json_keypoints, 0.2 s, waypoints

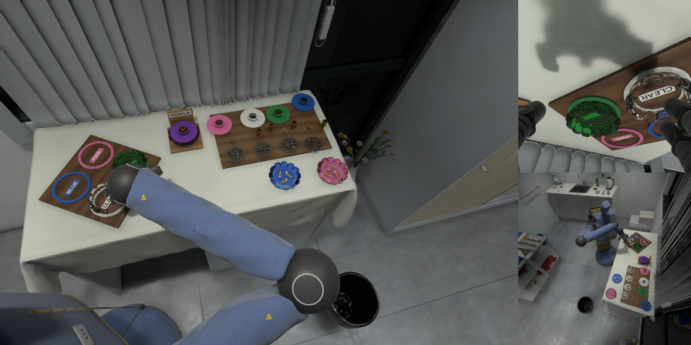R 545 158 1018, 15 48 -86, -95 30 0, 134, tips 0 -80 177, 15 77 178, -15 77 179. Base. Camera 361 -397 1908, 45 25 -86, 58 -81 7
{"arm": {"points": [527.5, 99.9, 1121.7, 618.9, 134.3, 1017.7, 471.7, 181.0, 1018.3], "thumb": [0.0, -79.7, 177.1], "index": [15.2, 77.3, 178.4], "middle": [-15.2, 77.2, 178.6]}, "base": [0.0, 0.0, 0.000]}

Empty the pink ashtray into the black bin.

{"arm": {"points": [571.9, 52.3, 1124.0, 665.5, 80.4, 1020.1, 521.5, 135.9, 1019.9], "thumb": [0.0, -79.9, 177.1], "index": [15.2, 78.1, 178.3], "middle": [-15.2, 77.0, 178.6]}, "base": [-0.1, 0.0, 0.000]}
